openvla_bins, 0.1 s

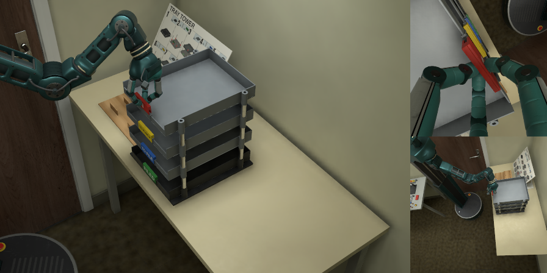R -179 -110 1600, -9 74 67, -89 -36 27, 5, tips 0 -8 150, 15 9 153, -7 4 150. Base. Camera 1363, 0 -73 -68

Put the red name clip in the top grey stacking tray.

128 128 128 128 128 128 0 128 128 128 128 128 128 128 128 128 128 128 128
